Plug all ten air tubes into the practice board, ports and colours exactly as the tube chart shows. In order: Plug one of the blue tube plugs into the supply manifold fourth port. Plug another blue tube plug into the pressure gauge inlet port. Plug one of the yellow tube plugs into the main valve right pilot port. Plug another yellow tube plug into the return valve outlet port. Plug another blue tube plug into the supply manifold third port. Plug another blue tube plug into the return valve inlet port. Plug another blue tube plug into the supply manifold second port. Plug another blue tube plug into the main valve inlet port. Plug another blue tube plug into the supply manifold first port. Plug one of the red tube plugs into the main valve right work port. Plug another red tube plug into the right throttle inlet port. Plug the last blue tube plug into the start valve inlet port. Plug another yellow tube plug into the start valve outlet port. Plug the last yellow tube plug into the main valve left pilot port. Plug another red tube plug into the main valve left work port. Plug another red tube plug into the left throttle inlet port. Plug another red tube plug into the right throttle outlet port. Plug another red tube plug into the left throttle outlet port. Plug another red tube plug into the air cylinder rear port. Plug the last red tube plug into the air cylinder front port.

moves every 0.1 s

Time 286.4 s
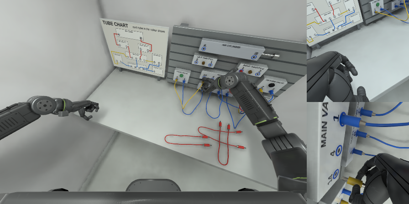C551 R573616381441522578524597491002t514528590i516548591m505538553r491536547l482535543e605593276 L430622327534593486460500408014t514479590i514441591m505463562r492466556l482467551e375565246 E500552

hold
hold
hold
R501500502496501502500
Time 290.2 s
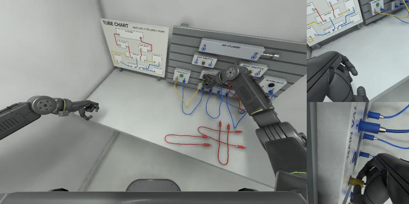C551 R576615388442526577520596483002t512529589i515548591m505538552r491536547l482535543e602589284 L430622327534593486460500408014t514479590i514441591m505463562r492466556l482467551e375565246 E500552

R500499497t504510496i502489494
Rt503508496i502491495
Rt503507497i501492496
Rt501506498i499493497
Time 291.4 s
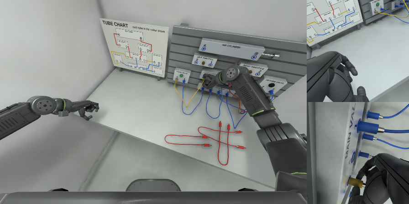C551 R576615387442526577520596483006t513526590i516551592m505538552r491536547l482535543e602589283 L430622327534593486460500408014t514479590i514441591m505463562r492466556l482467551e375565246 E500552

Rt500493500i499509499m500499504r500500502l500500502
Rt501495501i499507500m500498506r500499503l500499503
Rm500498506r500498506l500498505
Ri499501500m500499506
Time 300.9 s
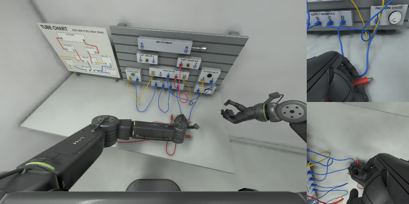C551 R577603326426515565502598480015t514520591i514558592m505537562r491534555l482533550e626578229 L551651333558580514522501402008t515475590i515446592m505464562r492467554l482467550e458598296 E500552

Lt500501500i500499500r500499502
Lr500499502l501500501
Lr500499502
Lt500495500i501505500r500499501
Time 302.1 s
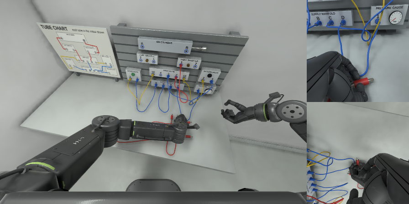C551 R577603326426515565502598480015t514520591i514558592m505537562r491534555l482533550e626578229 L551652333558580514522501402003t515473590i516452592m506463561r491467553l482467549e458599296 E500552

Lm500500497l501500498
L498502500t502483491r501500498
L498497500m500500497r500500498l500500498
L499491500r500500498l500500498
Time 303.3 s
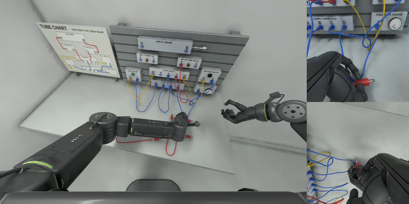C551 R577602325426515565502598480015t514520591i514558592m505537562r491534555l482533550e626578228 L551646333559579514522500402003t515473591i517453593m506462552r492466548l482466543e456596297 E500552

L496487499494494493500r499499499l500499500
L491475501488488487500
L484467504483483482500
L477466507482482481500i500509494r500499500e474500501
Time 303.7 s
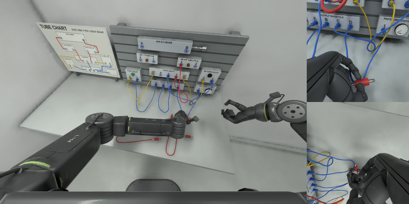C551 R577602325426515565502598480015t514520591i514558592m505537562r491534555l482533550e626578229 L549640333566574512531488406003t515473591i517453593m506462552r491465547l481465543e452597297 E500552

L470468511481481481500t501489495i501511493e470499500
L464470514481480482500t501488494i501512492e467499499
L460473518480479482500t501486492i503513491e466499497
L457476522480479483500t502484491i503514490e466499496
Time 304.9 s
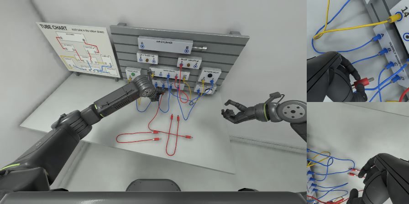C551 R578602325426515565502598480015t514520591i514558592m505537562r491534555l482533550e626578228 L514619363584544533553419473003t514473591i515453593m506462552r492464547l481465543e431593297 E500552

L489492543489485493500
L494493542493490496500
L499494541496494498500
L501494539
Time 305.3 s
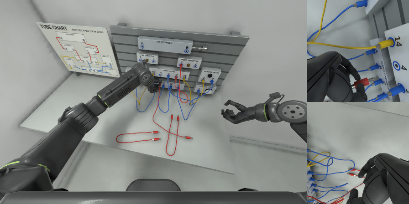C551 R578603325426515565502598480015t514520591i514558592m505537562r491534555l482533550e626578228 L511617378582542539550414489003t514473592i515453593m506462552r492464547l481465543e438588301 E500552

L502496527
hold
hold
L499499501501500500500t502486493i503513492
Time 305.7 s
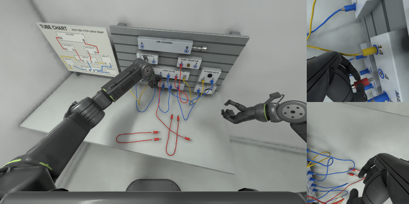C551 R577603325426515565502598480015t514520591i514558592m505537562r491534555l482533550e626578228 L512616384581542540550414490003t514473592i515453593m506462552r492464547l481465543e443585304 E500552

L499499500t502490495i502509495r500499499
hold
hold
Lt501490495
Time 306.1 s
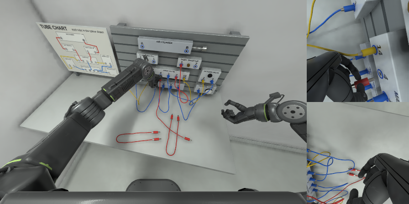C551 R578603325426515565502598480015t514520591i514558592m505537562r491534555l482533550e626578228 L512616385581542540550414490003t514473591i516453593m506462552r492463547l481465543e444585304 E500552

hold
hold
L498500503497498500500
L498500506494497500500
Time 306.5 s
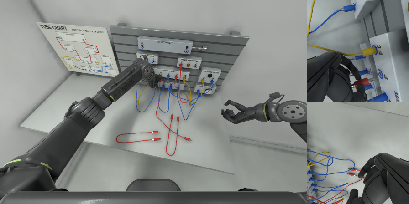C551 R578603325426515565502598480015t514520591i514558592m505537562r491534555l482533550e626578228 L512616385581542540550414491003t514473591i517453593m506462552r492463547l481465543e444585304 E500552

L499500507494497500500
L500499507i501510494
Lt501488494i501511493
Lt502486493i501513492
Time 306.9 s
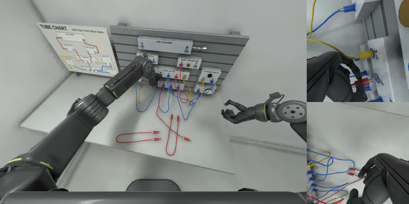C551 R578603325426515565502598480015t514520591i514558592m505537562r491534555l482533550e626578228 L512617387580545540550413497002t514473591i518453593m506462552r492463547l481465543e447582305 E500552

Lt502485492i500514491
Lt503484491i502515489
Lt503484492i503515490
Lt503488494i502510494
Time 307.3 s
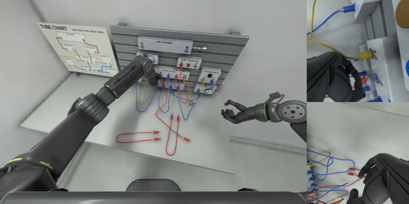C551 R578603325426515565502598480015t514520591i514558592m505537562r491534555l482533550e626578228 L512616388580545540550413497000t514467589i517459590m506462552r492463547l481465543e448582306 E500552

Lt503487493i502511493
hold
Lt503486492i503512491
Li503513491
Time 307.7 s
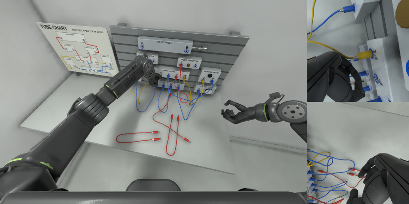C551 R578603325426515565502598480015t514520591i514558592m505537562r491534555l482533550e626578228 L512616388580545540550413497000t514466590i516459591m506462552r492463547l481465543e448582306 E500552

hold
L496498496t503486491
L489494489t503485491i503513490e481502498
L481489481e466501497
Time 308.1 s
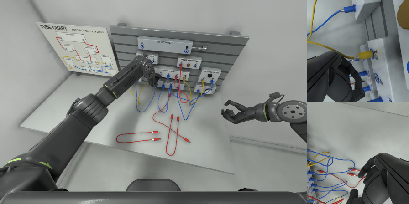C551 R577603325426515565502598480015t514520591i514558592m505537562r491534555l482533550e626578228 L511616387580545540550414496000t514466590i516459591m506462552r492463547l481465543e446582305 E500552

L475485474501501500500e456500495
L468479466505506502500e447500490
L460471457512514507500e433492485
L452472450519522513500e423487478
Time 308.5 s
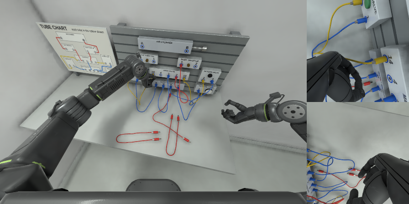C551 R578603325426515565502598480015t514520591i514558592m505537562r491534555l482533550e626578228 L502610377581545539552415489000t514466590i516459591m506462552r492463547l481465543e429582302 E500552

L447483446525528519500e420486469
L446501445527532523500i503512490
L447519445528533526500
L450534444528532528500
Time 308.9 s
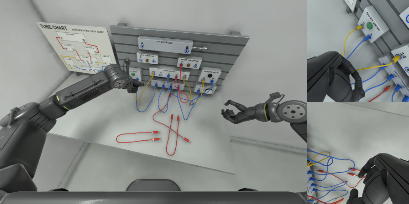C551 R578602325426515565502598480015t514520591i514558592m505537562r491534555l482533550e626578228 L486608361579554528560438450000t514466590i516459591m506462552r492463547l481465543e405579291 E500552

L455544443527530529500
L462550439525528529500
L470551436521524527500
L479543442516519522500
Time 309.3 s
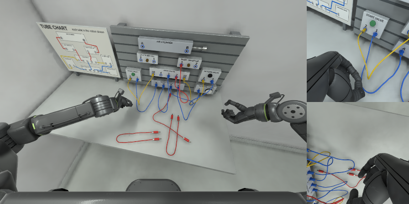C551 R578602325426515565502598480015t514520591i514558592m505537562r491534555l482533550e626578229 L472623342567571523553476419000t513466590i516459591m506462552r492463547l481465543e390580274 E500552

L488527461510512514500
hold
L498504493
hold
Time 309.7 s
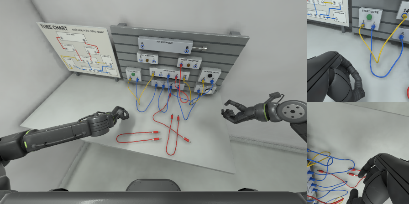C551 R578602326426515565502598480015t514520591i514558592m505537562r491534555l482533550e626578229 L469630332560577523547490412000t513466590i516459591m506462552r492463547l481465543e387582268 E500552

hold
hold
B499493498
B497481494
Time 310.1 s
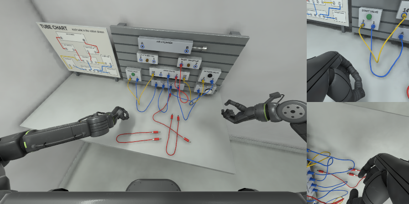C551 R578602326426515565502598480015t514520591i514558592m505537562r491534555l482533550e627578229 L469630332560577522546489412000t513466590i516459591m506462552r492463547l481465543e388582267 E500552

B494466490
B492454487
B490446485
B489444484
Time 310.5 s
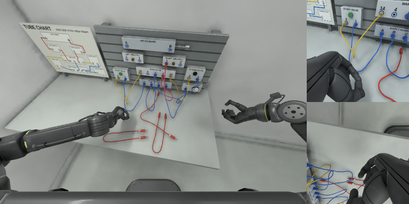C551 R578603325426515565502598480015t514520591i514558592m505537562r491534555l482533550e627578228 L469630332560577522546489412000t513466590i516459591m506462552r492463547l481465543e387582267 E500552

B490446484
B491452486
B493462489
B496475493
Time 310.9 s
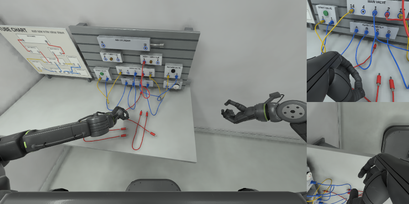C551 R577603326426514565502598480015t514520591i514558592m505537562r491534555l482533550e625578229 L468630332560577522547490412000t513466590i516459591m506462552r492463547l481465543e386582267 E500552

hold
hold
hold
hold
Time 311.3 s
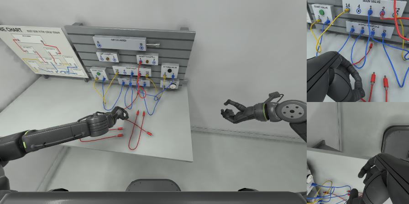C551 R577602326426515565502598480015t514520591i514558592m505537562r491534555l482533550e627578229 L469630332560577522547489412000t513466590i516459591m506462552r492463547l481465543e387581267 E500552

hold
hold
hold
hold
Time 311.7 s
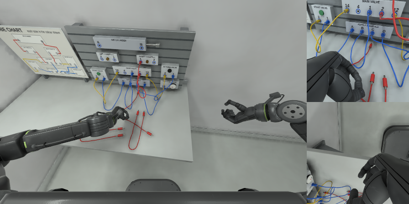C551 R578603326426515565502598480015t514520591i514558592m505537562r491534555l482533550e626578229 L469630332560577522547489412000t513466590i516459591m506462552r492463547l481465543e387582267 E500552

L499501501500499500500
L500509507500493500500t503488492i502509492m500500501r500501501
L502518515501485500500t502499497i500498497m500501504r500502503l500500501
L502526521501479500500t501510501i498487500m500501508r500503505l501503504
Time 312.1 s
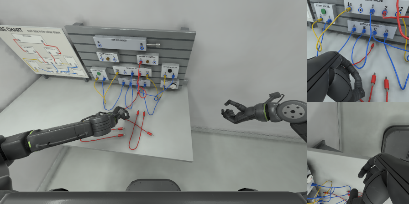C551 R578602326426515565502598480015t514520591i514558592m505537562r491534555l482533550e627578229 L469633335558577526552489415000t514466589i516458590m506463554r492465548l481465543e389584269 E500552

L503527523501478500500t501514501i498484501m500500507r500502507l501503505
L501520517501483500500t500512502i498487502m500500504l501501505
L501511509m500500503r500499503l500500503
Lr500500502
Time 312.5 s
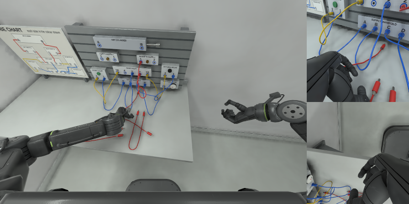C551 R578603326426515565502598480015t514520591i514558592m505537562r491534555l482533550e626578228 L469640341552577537567490427014t514479591i514442591m506463561r492466554l482467549e396592272 E500552

Lr500500501l500500501
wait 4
L499499500
hold
hold
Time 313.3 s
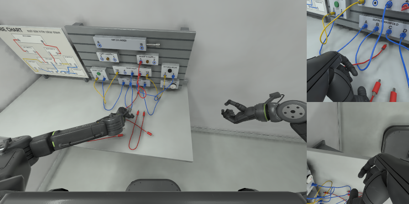C551 R578603326426515565502598480015t514520591i514558592m505537562r491534555l482533550e626578229 L470640341552576538568490428014t514479591i514442591m506463562r492466555l482467550e397593272 E500552

L507504506
L514509512
L520514516e522510516
L521518516
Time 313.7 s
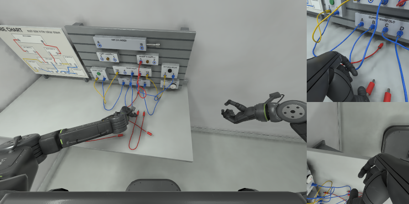C551 R578603326426515565502598480015t514520591i514558592m505537562r491534555l482533550e626578229 L474643345552576538568490427014t514479591i514442591m506463562r492466555l482467550e401595275 E500552

L517521513
L512524509
L507522504
L503518501
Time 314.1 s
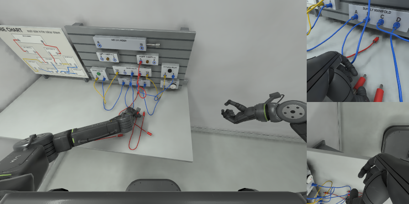C551 R578603325426515565502598480015t514520591i514558592m505537562r491534555l482533550e626578228 L478651348552577538568490427014t514479591i514442591m506463562r492466555l482467550e407599277 E500552

L501511500500500500500
hold
hold
hold
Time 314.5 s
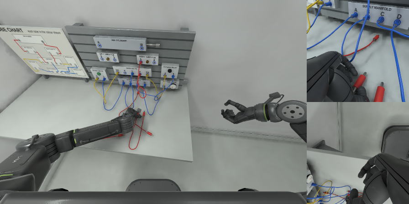C551 R578603326426515565502598480015t514520591i514558592m505537562r491534555l482533550e626578229 L478652349551577538568491427014t514479591i514442591m506463562r492466555l482467550e408600278 E500552

Lt500497500i500503500
Lt500495500i500505500
hold
Li501505500
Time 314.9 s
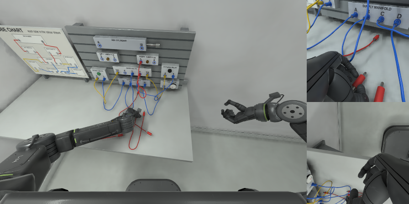C551 R578603326426515565502598480015t514520591i514558592m505537562r491534555l482533550e626578229 L478652349551578538568491428008t515475591i515446592m506463562r492466555l482467549e408600278 E500552

Lt500498500i501505500
Li501505500
Lt500498498i500504498m500500499r500500499
Lt501492495i502508494m500500497r500500498l500500498
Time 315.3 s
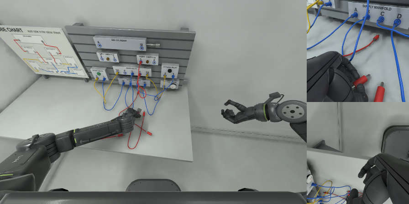C551 R578603326426515565502598480015t514520591i514558592m505537562r491534555l482533550e626578229 L478652349551578538568491428004t514474590i515451591m506463562r492466555l482467549e408600278 E500552

Lt501487493i502511492r500500497
L500499499i502510494m500500497l500500498
L501493499t502486493i502513493m500500497r500500498l500500498
L501486499500500498500r500500498
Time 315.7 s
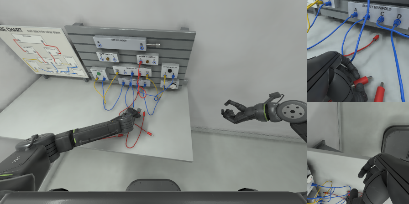C551 R578603326426515565502598480015t514520591i514558592m505537562r491534555l482533550e626578229 L478651348551577538568490427003t514473590i516452590m506463558r492467552l482467547e408600277 E500552

L500480499t502487493i502512494m500500497r500500498l501499498
L499483499t501491496i501508497r500500498l501499498
Lt500493497i501506498m500500498r500500498
Li501506497m500500498r500500498l500500498
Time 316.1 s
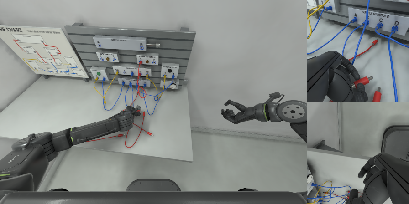C551 R578603326426515565502598480015t514520591i514558592m505537562r491534555l482533550e626578229 L478647349552577538568490427003t515473591i515452592m506463555r492467550l483466544e407598278 E500552

Lr500499498
Lm500499498l500499499
hold
L501493493500504500500e494494501
L503481481500509500500r500499499l499499500e485487498
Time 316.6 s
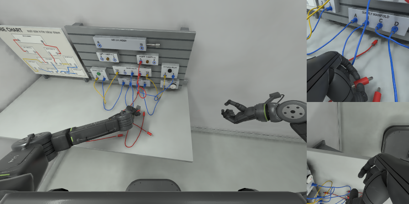C551 R578603326426515565502598480015t514520591i514558592m505537562r491534555l482533550e626578228 L478646348552577537567490427003t514473591i515452592m506462553r492466548l482465543e406598278 E500552

L507470472500515500500e479482497
L512464466500518500500t501492496i501507496e479481496
L520464466500520500500t502490495i502508495r499499499e485483500
L529467468500521499500t502489494i502510494l501500500e494488505
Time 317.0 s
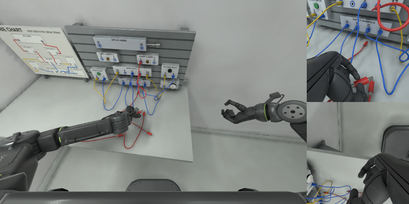C551 R578603326426515565502598480015t514520591i514558592m505537562r491534555l482533550e626578229 L482636339558577528554490416003t515473591i515452592m506462553r492465547l481465543e400592277 E500552

L537473470500521499500t501487494i502511493e502493510
L542478472500520499500t501486493i502512492e510497514
L545485472500520500500t501485492i502514491
L546492472500520500500t502485492
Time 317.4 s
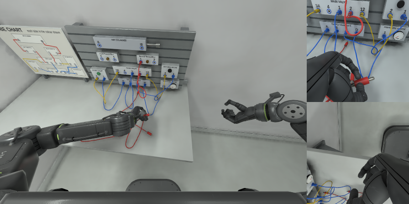C551 R578602326426515565502598480015t514520591i514558592m505537562r491534555l482533550e626578229 L495628329563577515534490407003t514472591i517452592m506462553r491464547l482465543e402591281 E500552

L546500470500521500500t503484491i502515490
L544507470500521500500t503485492i502514491
L541514469500520500500t502487493i502513492e522510509
L539519468500520499500t502485492i503514491e522511507
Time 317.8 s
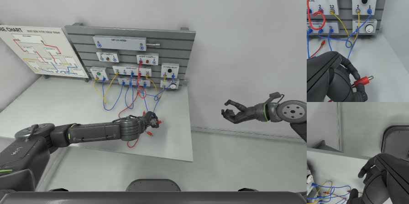C551 R578603326426515565502598480015t514520591i514558592m505537562r491534555l482533550e626578229 L510630320564577500512490401003t515473591i516452592m506462553r491464547l482465543e409594284 E500552

L536524467500518499500t503484491i503515490e521513504
L534528466499516499500e522517500
L530533467500511500500e523521495
L525538469500507500500e522524490
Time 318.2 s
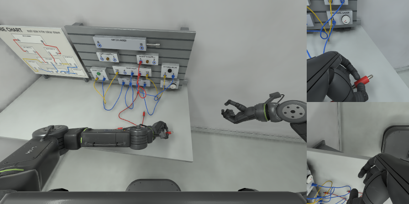C551 R578603326426515565502598480015t514520591i514558592m505537562r491534555l482533550e626578229 L521639309563577488494490401003t516473591i515452592m506462553r491464547l482465543e416599285 E500552

L519538475
L512534483
L506525491
Lt501485491i503513492
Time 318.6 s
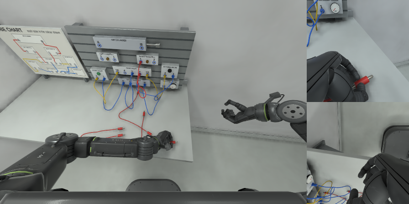C551 R578602326426515565502598480015t514520591i514558592m505537562r491534555l482533550e626578229 L527650303563577486491490401003t516473591i515452592m506462553r491464547l482465543e421606281 E500552

Lt500489494i502509495
L499502499t500491495i502507496
Li501507496
hold
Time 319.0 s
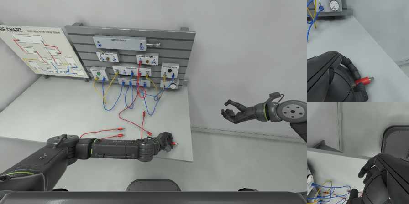C551 R578602326426515565502598480015t514520591i514558592m505537562r491534555l482533550e626578229 L527652302563577486491490401003t516473591i516452592m506462553r491464547l482465543e422607280 E500552

L499500499t500493497i501506497
Lt500498499i501503499
Lt500501500i501500500
Lt500502500i500499500
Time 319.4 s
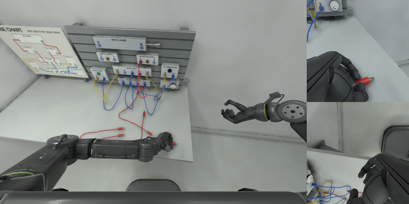C551 R578602326426515565502598480015t514520591i514558592m505537562r491534555l482533550e626578229 L527652302563577486491490401004t516473591i516452592m506462553r491464547l482465543e422607280 E500552

Lt500502500i500497500
Lt500503500i500497500
Lt500506500i500493500m500500501r500501501l500501501
Lt499506500i499492500m500501505r500502503l500500503
